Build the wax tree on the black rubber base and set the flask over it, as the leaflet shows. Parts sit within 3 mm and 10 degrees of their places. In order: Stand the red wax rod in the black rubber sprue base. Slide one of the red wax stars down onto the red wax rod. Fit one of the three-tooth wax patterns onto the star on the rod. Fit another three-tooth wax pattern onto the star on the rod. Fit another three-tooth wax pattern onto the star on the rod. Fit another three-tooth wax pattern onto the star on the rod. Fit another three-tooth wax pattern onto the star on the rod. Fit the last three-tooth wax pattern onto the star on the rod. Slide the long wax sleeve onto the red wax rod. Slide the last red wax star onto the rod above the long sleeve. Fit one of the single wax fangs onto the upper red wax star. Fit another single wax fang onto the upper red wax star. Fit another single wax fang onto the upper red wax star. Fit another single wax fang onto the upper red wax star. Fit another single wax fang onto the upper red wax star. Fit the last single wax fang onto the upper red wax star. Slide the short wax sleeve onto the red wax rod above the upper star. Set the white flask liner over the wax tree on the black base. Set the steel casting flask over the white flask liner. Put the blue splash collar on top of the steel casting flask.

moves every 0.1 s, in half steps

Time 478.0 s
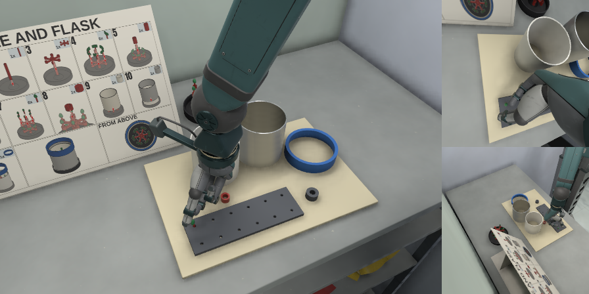C547 R488637337469580448534560572012t521512625i520538612m505540564e534500323

R499502502498500496500
hold
hold
Rt499505500i500501502
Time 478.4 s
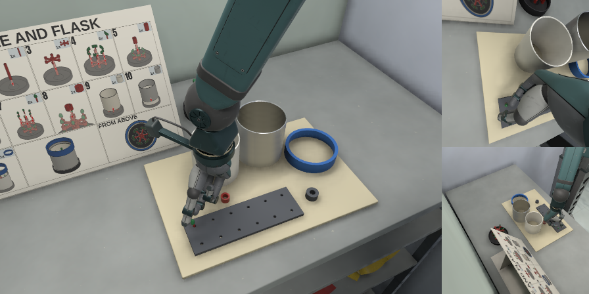C547 R488637337472580447536560571012t521512625i520538612m505540564e534501323

hold
Ri500501501
Rt500502499
hold
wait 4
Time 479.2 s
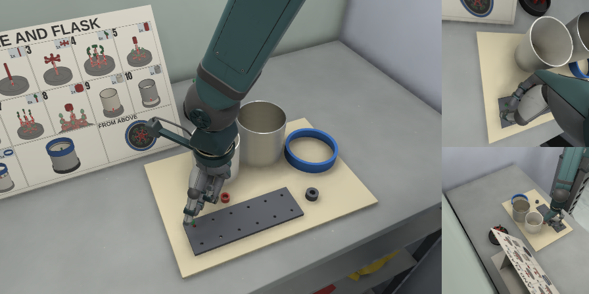C547 R488637337472580447536560571007t520518624i520539614m505540564e534501323

R499506502500488500500t500502500
R496512505500478500500
R496516505500478500500
R499518502500486500500
